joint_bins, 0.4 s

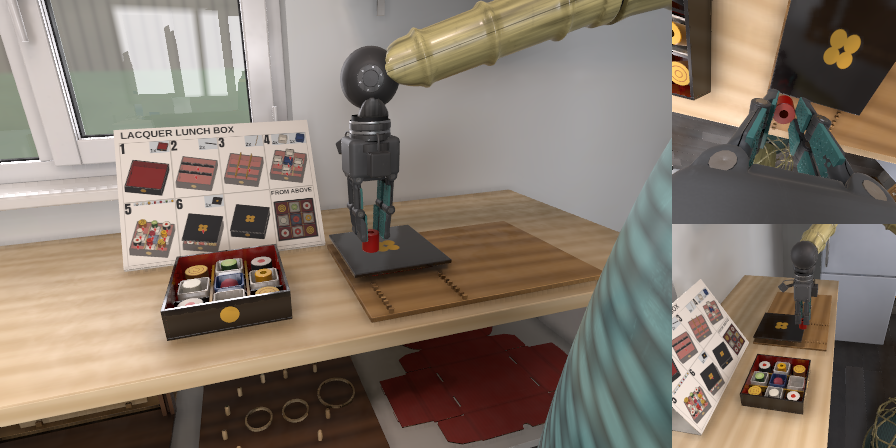R joints 123 16 69 108 -62 -72 73, 609 114 124, -1 -1 -100, 14 -99 1, 25. Torso joints 526. Base. Camera 29 233 356, 93 -10 -36, -11 -99 -3

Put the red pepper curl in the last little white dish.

126 95 137 107 135 129 141 50 127 128 128 128
